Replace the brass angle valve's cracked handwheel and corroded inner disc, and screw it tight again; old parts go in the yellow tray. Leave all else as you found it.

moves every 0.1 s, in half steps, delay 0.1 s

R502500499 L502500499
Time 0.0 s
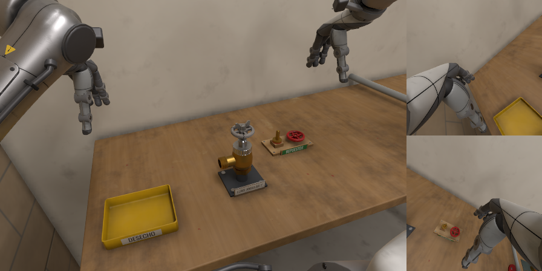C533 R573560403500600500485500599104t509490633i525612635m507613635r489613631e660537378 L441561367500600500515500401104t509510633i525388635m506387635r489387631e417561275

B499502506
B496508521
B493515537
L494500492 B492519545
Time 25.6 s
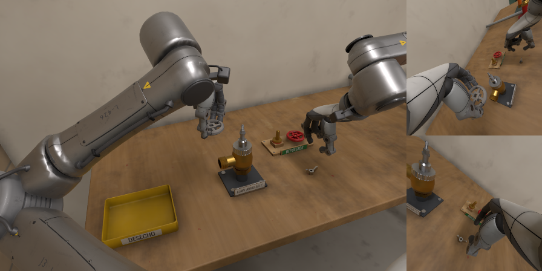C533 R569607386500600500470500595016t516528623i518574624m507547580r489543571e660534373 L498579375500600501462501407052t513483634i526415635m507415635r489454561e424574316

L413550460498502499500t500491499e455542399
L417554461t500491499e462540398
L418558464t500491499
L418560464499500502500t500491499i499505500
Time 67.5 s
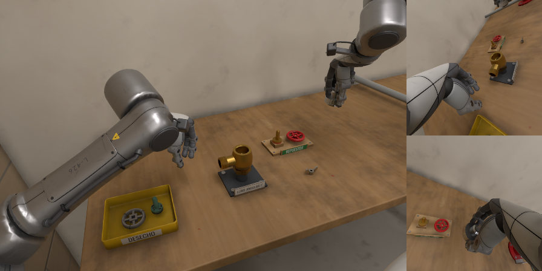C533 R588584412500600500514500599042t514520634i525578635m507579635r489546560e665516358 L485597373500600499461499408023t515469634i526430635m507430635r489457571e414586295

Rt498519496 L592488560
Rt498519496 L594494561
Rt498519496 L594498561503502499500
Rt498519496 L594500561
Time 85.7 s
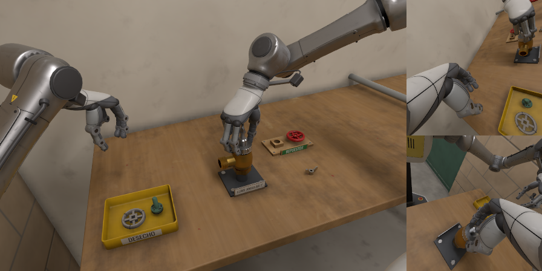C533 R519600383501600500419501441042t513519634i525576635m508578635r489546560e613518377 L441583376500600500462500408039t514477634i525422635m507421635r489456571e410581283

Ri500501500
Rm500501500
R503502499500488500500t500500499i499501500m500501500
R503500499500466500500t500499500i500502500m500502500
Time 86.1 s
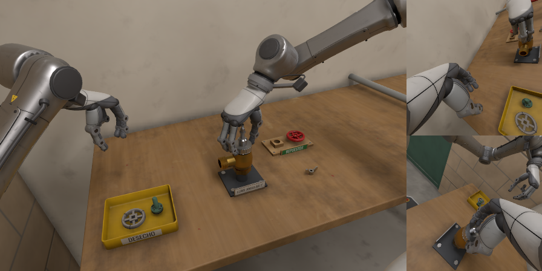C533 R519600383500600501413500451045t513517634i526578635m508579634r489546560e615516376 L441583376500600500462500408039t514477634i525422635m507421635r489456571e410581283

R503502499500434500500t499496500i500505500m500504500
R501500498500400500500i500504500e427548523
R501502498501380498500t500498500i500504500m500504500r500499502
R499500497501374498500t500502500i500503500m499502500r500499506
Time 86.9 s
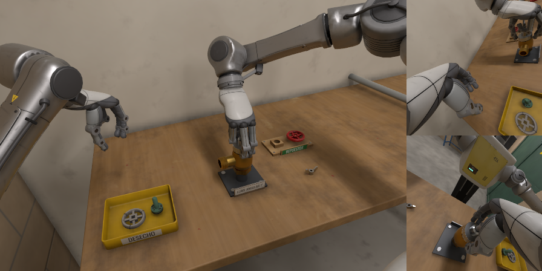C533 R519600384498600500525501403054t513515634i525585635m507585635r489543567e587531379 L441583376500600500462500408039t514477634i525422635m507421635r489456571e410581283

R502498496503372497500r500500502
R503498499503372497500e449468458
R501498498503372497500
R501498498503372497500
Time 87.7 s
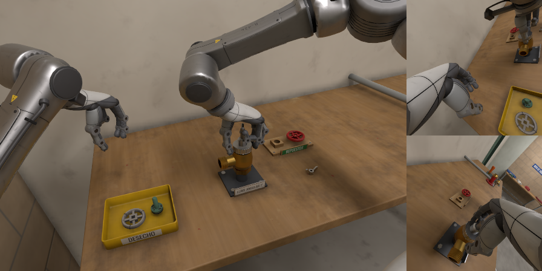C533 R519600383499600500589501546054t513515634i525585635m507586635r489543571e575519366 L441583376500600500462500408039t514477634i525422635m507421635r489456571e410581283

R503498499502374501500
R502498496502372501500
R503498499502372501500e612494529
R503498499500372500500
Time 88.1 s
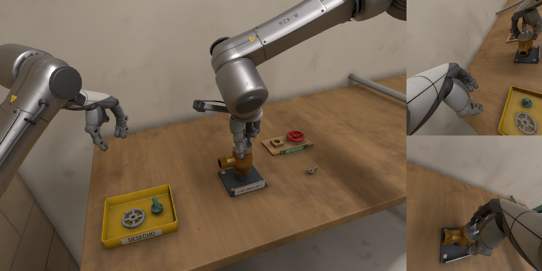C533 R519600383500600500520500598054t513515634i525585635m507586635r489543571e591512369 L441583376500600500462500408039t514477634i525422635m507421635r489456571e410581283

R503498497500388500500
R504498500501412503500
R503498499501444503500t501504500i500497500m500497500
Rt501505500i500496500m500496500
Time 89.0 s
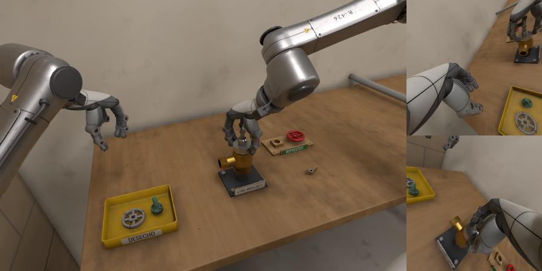C533 R519600383500600501436499577046t513519634i526580635m507582635r489543571e616518377 L441583376500600500462500408039t514477634i525422635m507421635r489456571e410581283

Rt502523495i499490498m500490497r500500497
Rt502530492i499486497m499486496
R503500499500512500500t502528493r500500497e486488492
R503498499500536500500t502529492i498485497m499485496r500500497
R501496498500566500500t502528493r500500497
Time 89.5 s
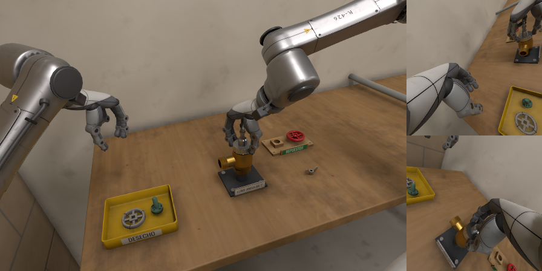C533 R519600383500600500439499579042t514522634i526579635m507581634r489543568e615517376 L441583376500600500462500408039t514477634i525422635m507421635r489456571e410581283

R501498498500598500500t502526493i498486497m500486496r500500497
R503498499500618500500t501525494i498487498m500487497r500501497e382474459
R503498497500626500500t501523495i499488498m500488497r500501497
R503498497500626500500t501522495i498489498
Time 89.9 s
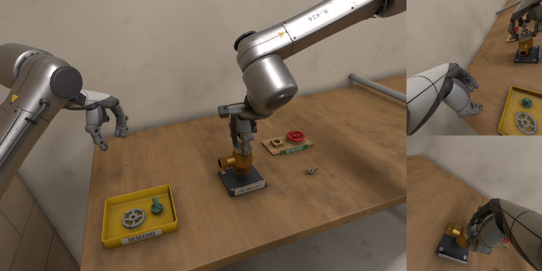C533 R519600383499600500485500599042t514522634i526579635m507581635r489543564e598512370 L441583376500600500462500408039t514477634i525422635m507421635r489456571e410581283

R503498497500626500500t501519496i498489498m499489497r500501498
R504498495498626499500t500518496e416536487
R504500495498628499500t500517496i499490498m499490497r500501499
R505500493498628499500t500517496m500491498r500502499e447548505
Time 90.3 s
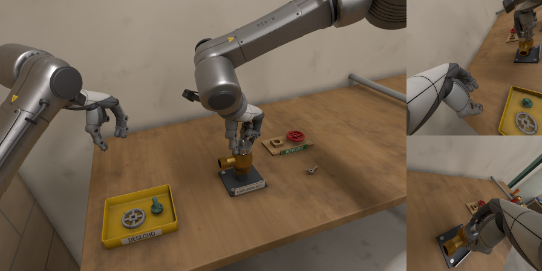C533 R519600384499600501575500566042t514522634i526580635m507581635r489545561e579516366 L441583376500600500462500408039t514477634i525422635m507421635r489456571e410581283

R505500493497626501500t500516496e463540506
R503498493497624501500t500517496e481538514
R503498493499626502500t501519496m499491498e505542528
R502500495498626504500t501520496e528538541
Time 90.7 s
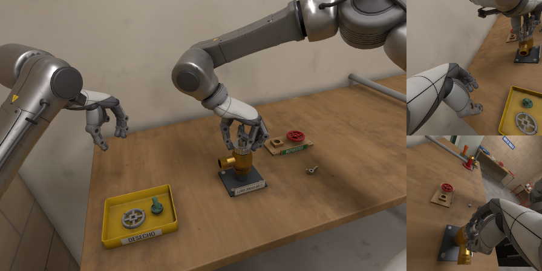C533 R519600384500600501598500483042t514521634i527579635m507580635r489547560e571524367 L441583376500600500462500408039t514477634i525422635m507421635r489456571e410581283

R501500494498626504500t501521496
R501498494498626504500t501521496
R501498494498626504500t501521496
R501498494498626505500t501521496m500493498
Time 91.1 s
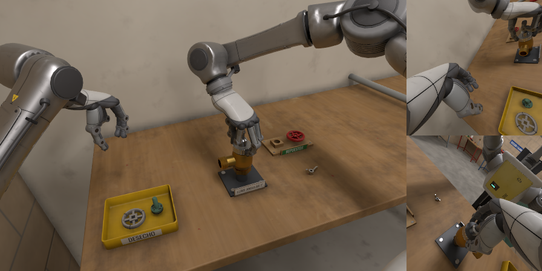C533 R520600384501600502549501413042t514520634i527578635m507579635r489547560e579529375 L441583376500600500462500408039t514477634i525422635m507421635r489456571e410581283

R500498496498628505500t501521496i498493499
R500498496498628505500t501520496
R500498496499628506500t501520496i498494499m500494499e611450492
R499498497500614504500t501520496m500495499
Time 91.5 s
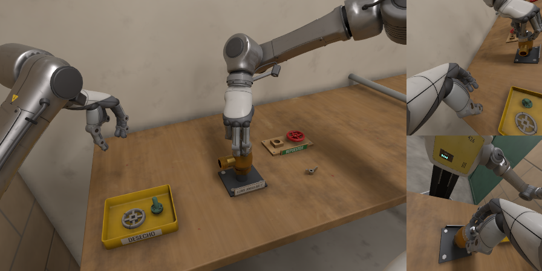C533 R520600384501600501463501407042t513519634i526577635m507579635r489547560e600524379 L441583376500600500462500408039t514477634i525422635m507421635r489456571e410581283

R499498497500588504500t501520496i498495499
R499498497500556504500t501510498i499497499m500497499
Rt500499500i501500500m500499500
R499498497501508503500i501500500m500501500
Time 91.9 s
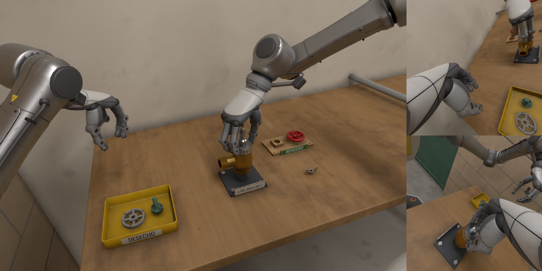C533 R520600383501600500415500448043t513519634i526577635m507579635r489547560e614515375 L441583376500600500462500408039t514477634i525422635m507421635r489456571e410581283

Ri500501500
R503500499502490501500t500501500m500502500
R503500499502466501500t500501500i500502500
R501500498500434500500t500497500i500505500m500505500
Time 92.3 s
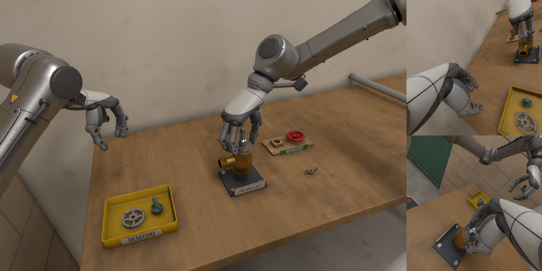C533 R519600383500600500414500449047t513516634i526578635m507580635r489547560e614515375 L441583376500600500462500408039t514477634i525422635m507421635r489456571e410581283

R500500500500402500500i500506500r500498505
R500502500501380498500t500499499e401554518
R501502498501372498500r500499506
R501500498501372498500t500502500i500501500m500501500r500499506
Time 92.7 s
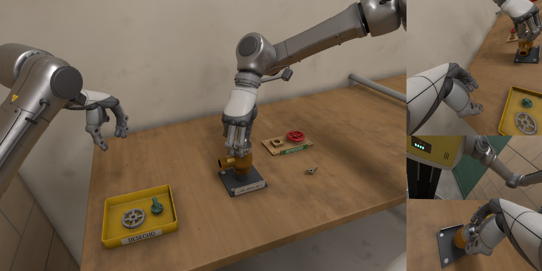C533 R519600383499600501460500408054t513514634i526584635m507585635r489545564e602524379 L441583376500600500462500408039t514477634i525422635m507421635r489456571e410581283

R503500499501372498500r500499505e389532480
R503500499502372496500r500499504
R502500496502372496500
R501500498503372497500e431486459
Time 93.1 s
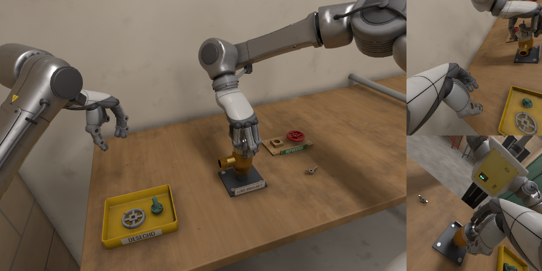C533 R520600384498600500546501411053t513516634i526585635m507586635r489544570e581530376 L441583376500600500462500408039t514477634i525422635m507421635r489456571e410581283

R501500498503372499500
R501498498503372497500
R503498499503372497500
R503498499503372497500e513444471
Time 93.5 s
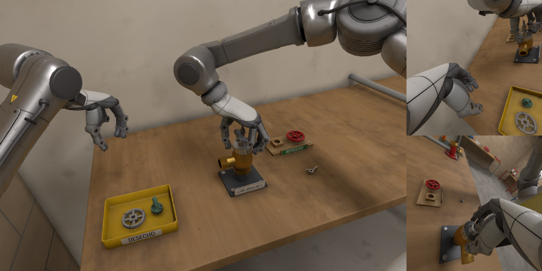C533 R519600383499600500598501481053t513516634i526585635m507586635r489544571e572526369 L441583376500600500462500408039t514477634i525422635m507421635r489456571e410581283

R503498499501372498500
R503498499501372498500
R502498501503372499500e568452499
R503498499502372501500
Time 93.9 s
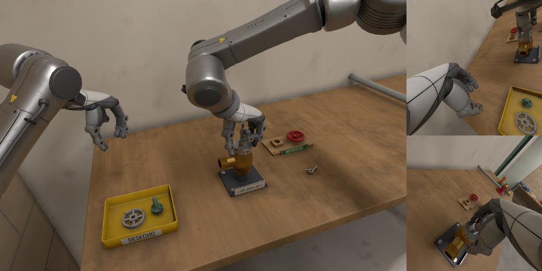C533 R519600383500600500576500564053t513516634i526585635m507586635r489544571e578515365 L441583376500600500462500408039t514477634i525422635m507421635r489456571e410581283

R502498496502372501500
R503498499500372500500e613494530
R503498499500372500500
R503498497502386501500
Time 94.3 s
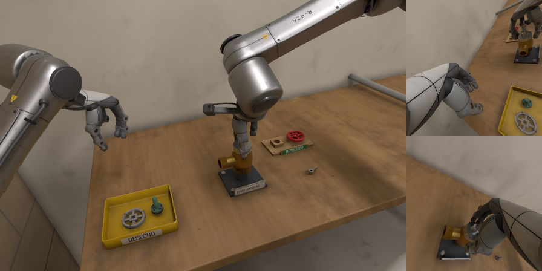C533 R519600383500600500497500600053t513516634i526585635m507586635r489544571e596510369 L441583376500600500462500408039t514477634i525422635m507421635r489456571e410581283

R505498498501412503500
R503500499501446503500t501503500i499497500m500497500
R502500501499476502500t501505500i499495500m500495500
hold
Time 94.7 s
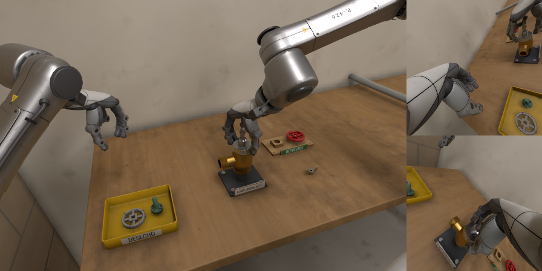C533 R519600383500600501438499579052t513517634i526584635m507585635r489544571e615516375 L441583376500600500462500408039t514477634i525422635m507421635r489456571e410581283

Rt501504500i500496500m500495500
Rt500499500i500496500m500501500
Rt501510499m500496499r500500499
Rt502522495i499492498m499490497r500500497
Rt503531492i499487497m499486496
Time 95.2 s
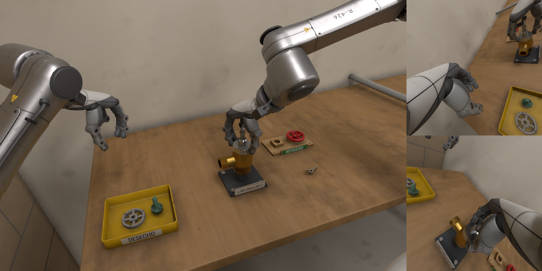C533 R519600384500600501436499577044t514520634i525580635m507581635r489544571e616517376 L441583376500600500462500408039t514477634i525422635m507421635r489456571e410581283

Rt502528492r500500497
R501500498500514500500t502527492i499486497m500486496r500500497
R501500498500536500500t502526493r500500497e463478484
R501500498500566500500t502524494i498487498m500487497r500500497
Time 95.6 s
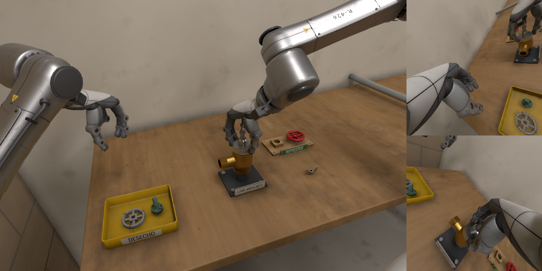C533 R519600383500600501441499581042t514522634i526579635m507580635r489544567e615516376 L441583376500600500462500408039t514477634i525422635m507421635r489456571e410581283

R501500498500598500500t501523495i498488498m500488497r500501497
R501500498500620500500t501522495i498489498m500489497r500501497e381476459
R502500496500626500500t501521495r500501497
R502500496500628500500t501520496i499490499m499490498
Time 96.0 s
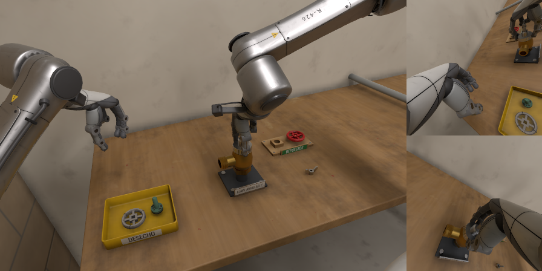C533 R519600384499600500507500600042t514522634i526580635m507580635r489545563e598511369 L441583376500600500462500408039t514477634i525422635m507421635r489456571e410581283

R502500496500628500500t501519496i499490498r500501498e401526481
R502500495498628499500t501518496
R502502495498626499500t501518496r500501499
R504502495497626501500t501517496e451552511
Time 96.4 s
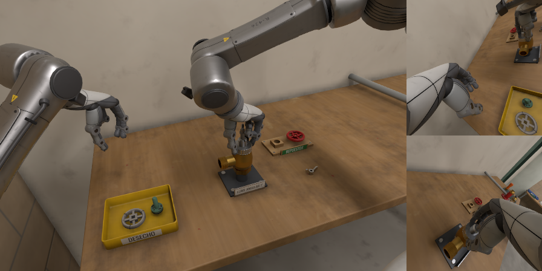C533 R519600384499600501582500557042t514522634i526580635m507581635r489546560e578515365 L441583376500600500462500408039t514477634i525422635m507421635r489456571e410581283

R502500495499626502500t501516496m500490497
R503500493499626502500t501517496
R503502493497626501500t501518496
R502500495497626503500t501520496e527542538
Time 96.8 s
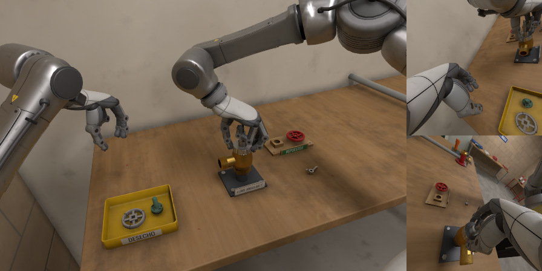C533 R519600384500600502596500472042t514521634i527579635m507580635r489546560e571525368 L441583376500600500462500408039t514477634i525422635m507421635r489456571e410581283

R502500495498626504500t501521496
R501500494498626504500t502522495i498490498
R501500494498628504500t502522495e587496536
R500500496498628504500t502522495
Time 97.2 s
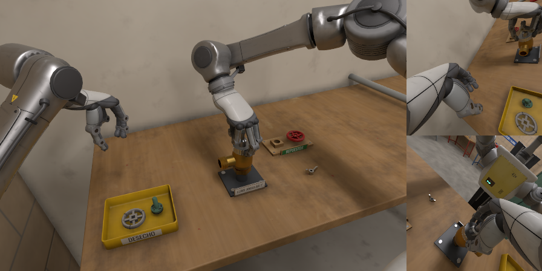C533 R520600384501600502539501408042t514521634i526578635m507579635r489546560e580531376 L441583376500600500462500408039t514477634i525422635m507421635r489456571e410581283

R500500496498628504500t502522495
R500500496498628505500t502522496i498492499e616460505
R500500496498628505500t502522496
R502498496500614504500t502522496
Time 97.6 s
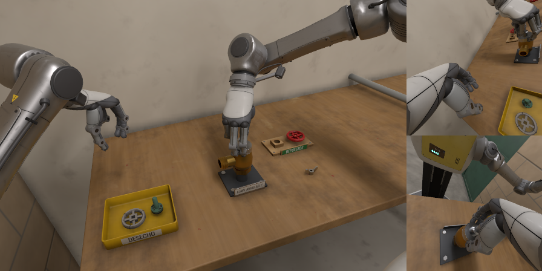C533 R520600384501600501463501407042t514520634i526578635m507578634r489546560e601525379 L441583376500600500462500408039t514477634i525422635m507421635r489456571e410581283

R502498496500588504500t502523496m500494499
R502500496500556504500t501511498i499496499m500497499
R502500496501526503500t500499500i500499500m500499500
R500500496499508502500i501500500m500500499
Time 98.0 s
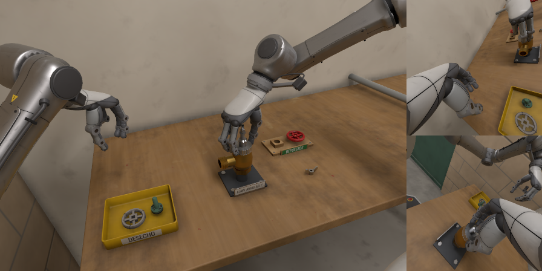C533 R520600384500600500414500449043t513519634i525578635m507579635r489546560e614516375 L441583376500600500462500408039t514477634i525422635m507421635r489456571e410581283

R500500496499502502500t500499500i500501500m500500499
R503500499499488502500m500501500
R503500499502466501500t500501500i500502500m500502500
R501500498502434501500t500497500i500505500m500505500r500500501
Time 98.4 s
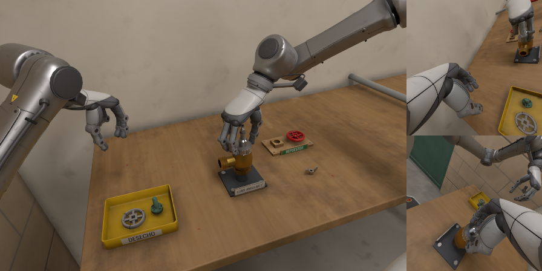C533 R519600383500600500416500446046t513517634i526579635m507580635r489546560e615516376 L441583376500600500462500408039t514477634i525422635m507421635r489456571e410581283

R501502498501402498500i500505500m500505500r500498505e427546523
R500502500501382498500t500498500i500504500m500504501r500499506
R501500498501374498500t500501500i500502500r500499506
R501500498501372498500r500499506e383542493
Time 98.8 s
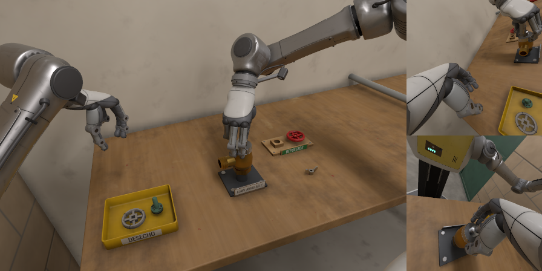C533 R519600383499600501470500405054t513514634i526584635m507585635r489545565e603525380 L441583376500600500462500408039t514477634i525422635m507421635r489456571e410581283

R501500498502372496500
R501500498502372496500r500499503
R501500498502374496500e412502462
R501500498503374497500
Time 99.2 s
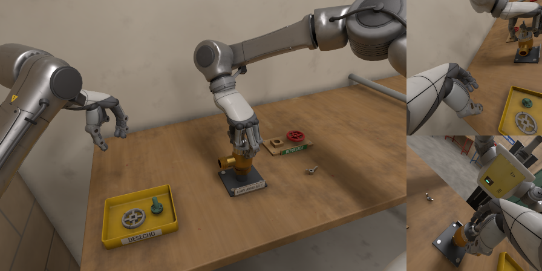C533 R519600383498600500556501417053t513515634i526585635m507585635r489543571e582531377 L441583376500600500462500408039t514477634i525422635m507421635r489456571e410581283

R503498497503372497500
R503498497503372497500
R503498499503372497500e492448464
R502498501503372499500
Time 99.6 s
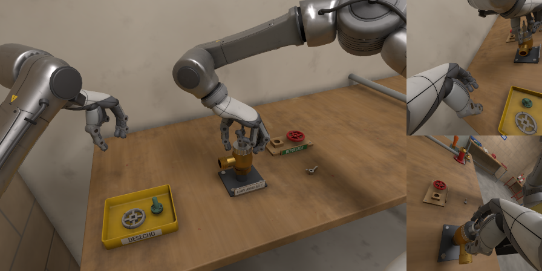C533 R519600383499600500600501492053t513515634i526585635m507585635r489543571e572526370 L441583376500600500462500408039t514477634i525422635m507421635r489456571e410581283

R503496499503372499500i500501500
R503498499503372499500e549448489
R503498499503372499500
R501498498503372499500
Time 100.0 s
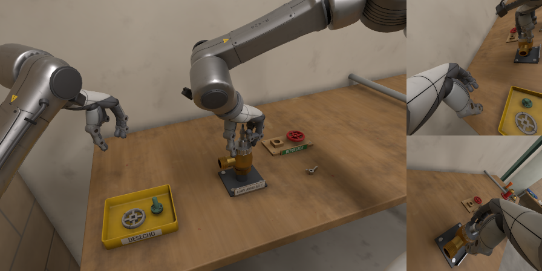C533 R519600383500600500569500573054t513515634i526586635m507585635r489543571e578516366 L441583376500600500462500408039t514477634i525422635m507421635r489456571e410581283

R503498499502372501500e600478522
R503498499500374500500
R503498497500372500500
R503498497501386503500e617528538
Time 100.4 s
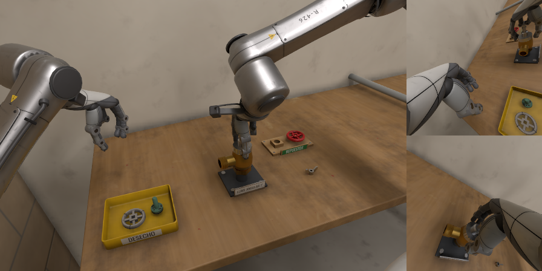C533 R519600383501600500486500599054t513515634i526586635m507585635r489543571e597511369 L441583376500600500462500408039t514477634i525422635m507421635r489456571e410581283

R504498500501412503500
R503498499501444503500t501504500i500497500m500496500
R501500498499476502500t501505500i500495500m500495500
Rt501505500m500495500
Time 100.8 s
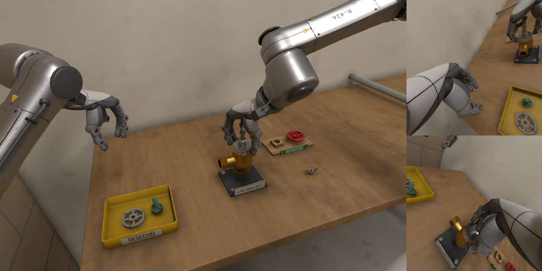C533 R519600383500600501438499579052t513516634i526585635m507584635r489543571e615516376 L441583376500600500462500408039t514477634i525422635m507421635r489456571e410581283

Rt501505500i500496500m500499500
Rt500499500i500496500
Rt500505499i500499500m500497499
Rt501516497i499494499m500491498r500500498
Rt502527493i498488498m500486496r500500497
Rt502529492i498487497m500485495r500500497
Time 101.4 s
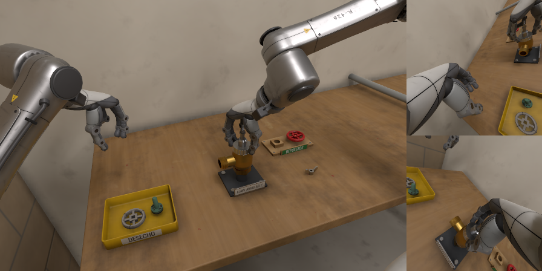C533 R519600383500600501436499577043t514522634i526580635m507581635r489543570e616517376 L441583376500600500462500408039t514477634i525422635m507421635r489456571e410581283

R503500499500514500500t502529492i498486497m499483495r500500497
R503500499500536500500t502529492r500500497
R501500498500564500500t502529492i498486497r500500497
R501500498500592500500t502529492r500501497e406468465
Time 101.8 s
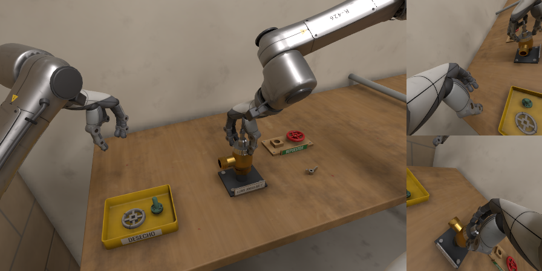C533 R519600383500600500450499587041t514523634i526579635m506581635r489543566e613515375 L441583376500600500462500408039t514477634i525422635m507421635r489456571e410581283

R501500498500610500500t502529492r500501497
R503500497500618500500t502529492r500501497
R503500497500618500500t502529492e395506471
R504500495500618500500t502529492i498485497r500501498
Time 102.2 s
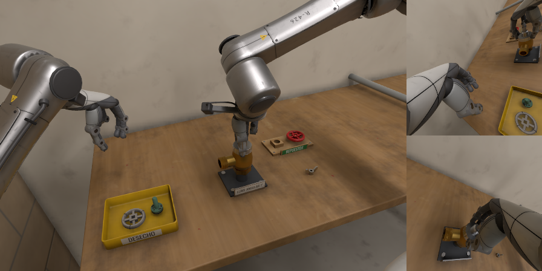C533 R519600384499600500524500597041t514523634i526579635m506581635r489545562e593511369 L441583376500600500462500408039t514477634i525422635m507421635r489456571e410581283

R504500495498618499500t502529492
R504500495498618499500t501528492r500502499
R505500493498618499500t501528492e444546504
R503502493497618501500t501529492e460548511
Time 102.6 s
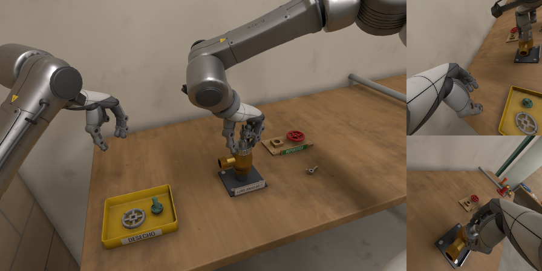C533 R519600384500600501588500548041t514523634i526579635m506581635r489546560e577517366 L441583376500600500462500408039t514477634i525422635m507421635r489456571e410581283

R503502493497618501500t501529492
R503502493497618501500t501529492
R501500492497618501500t501529492m500485496
R502500490498618504500t501529492e530536537
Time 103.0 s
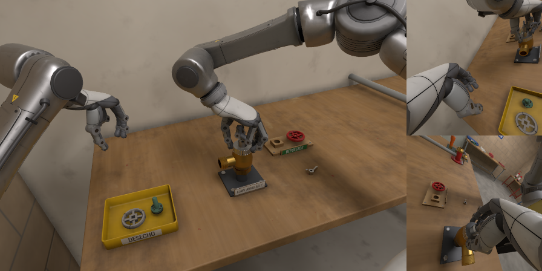C533 R520600384500600501595500467041t514522634i526579635m506580635r489547560e571527369 L441583376500600500462500408039t514477634i525422635m507421635r489456571e410581283

R501502492498618504500t501529492e548522536
R500500491498618504500t501530492e565510535
R499500493498614504500t501531491m500486496e577500534
R499500493498604504500t501531491i498487497
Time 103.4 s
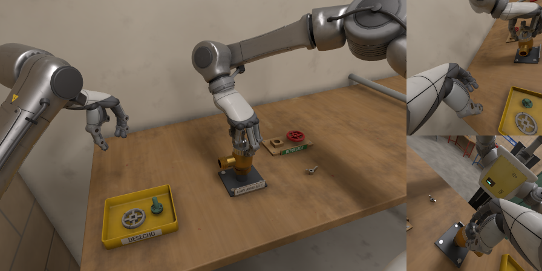C533 R520600384501600502540501408041t514521634i526578635m506579635r489547560e580531376 L441583376500600500462500408039t514477634i525422635m507421635r489456571e410581283

R498500495498594504500t501531491m500487496
R498500495498584504500t501531491e574480511
R498500495498576504500t501531491
R497500497500568504500t501531491i497489497
